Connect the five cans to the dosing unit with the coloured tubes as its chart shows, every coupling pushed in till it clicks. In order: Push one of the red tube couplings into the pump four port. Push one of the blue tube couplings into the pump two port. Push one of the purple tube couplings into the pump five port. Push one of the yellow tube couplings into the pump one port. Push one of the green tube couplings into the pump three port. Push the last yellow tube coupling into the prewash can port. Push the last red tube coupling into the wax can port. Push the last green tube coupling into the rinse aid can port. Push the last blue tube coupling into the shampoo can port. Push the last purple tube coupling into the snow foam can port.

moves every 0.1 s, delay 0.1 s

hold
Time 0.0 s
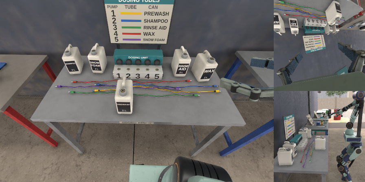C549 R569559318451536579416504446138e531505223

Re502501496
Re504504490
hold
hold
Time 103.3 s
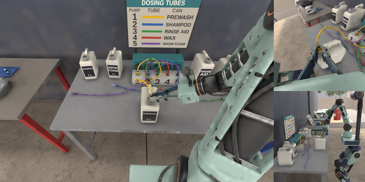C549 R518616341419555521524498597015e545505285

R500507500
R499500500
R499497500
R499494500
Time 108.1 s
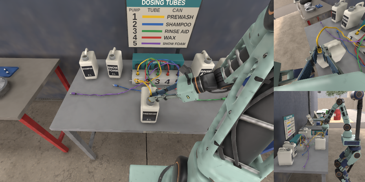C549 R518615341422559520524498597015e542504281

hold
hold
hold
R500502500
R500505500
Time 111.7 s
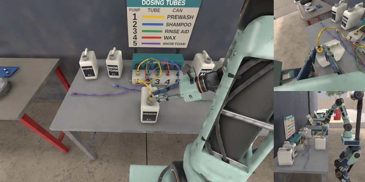C549 R523611339422559520524498597030e537503280

R535474480497500487500
R529479477495500484500
R527484479495501482500
R529486483495501481500
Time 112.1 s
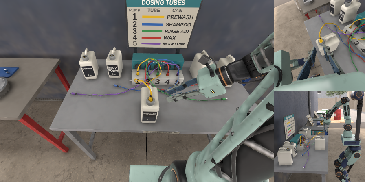C549 R537601330436574517525499597030e537499257

R530488496495501481500
R531491511495501480500
R527495522495500481500
R524497530495500481500
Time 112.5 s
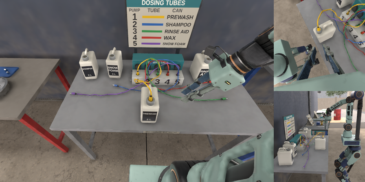C549 R550596330459590512526498597030e536499252

R521501532495499481500
R519505533495499481500
R518509533496498481500
R517512533496497481500
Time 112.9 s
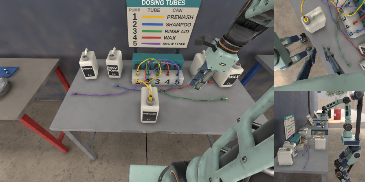C549 R558597342482598505524500597030e535499262

R515514531496497482500
R515515531497496481500
R514517531498495481500
R514518529498494481500
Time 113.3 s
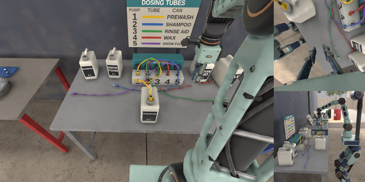C549 R565602355509600498519500598030e532502278

R513520529498494482500
R513521529498493482500
R515525532499491484500
R518528535500488488500e487521534
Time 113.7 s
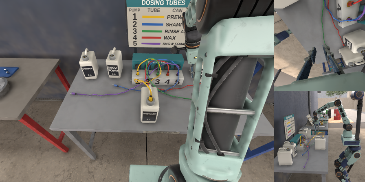C549 R571611368536593496510501599030e526508293

R522532538501486493500e494522534
R523533539501484497500
R524533537501484499500
R524534536501483500500
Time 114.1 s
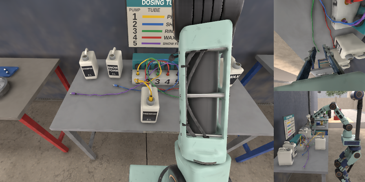C549 R580624384547588504491501600030e524518308

R523535533501485500500
R521536527501488500500
R517535519501492500500
R512530510501496500500
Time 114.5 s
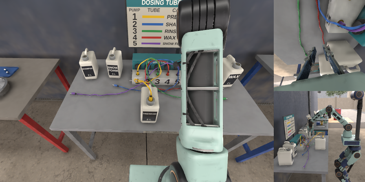C549 R589639398545588513471501596030e531528320

R506520503
R503508500
hold
hold
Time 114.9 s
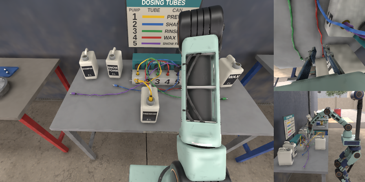C549 R593648401545588515467501594030e533533325

hold
R503508505500500501494
R506516511500501501500
R507521513500502500500
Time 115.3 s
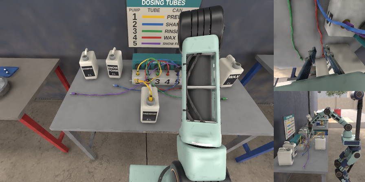C549 R593649402544588515467500594030e534534326

R506521511500502500500
R505519506500502500500
R504517503
R501512501
